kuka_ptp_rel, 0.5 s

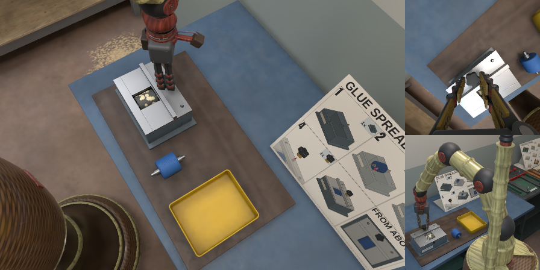R joints 5 27 37 82 0 34 -132, 622 -52 135, 0 0 -100, -80 -60 0, 37. Torso joints 367. Camera 328 -406 832, 31 22 -92, 66 -75 4

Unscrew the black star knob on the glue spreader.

PTP_REL {A1 -0.01, A2 0.21, A3 -0.11, A4 -0.21, A5 -0.10, A6 0.19, A7 -27.19}
GRIP(49.1)
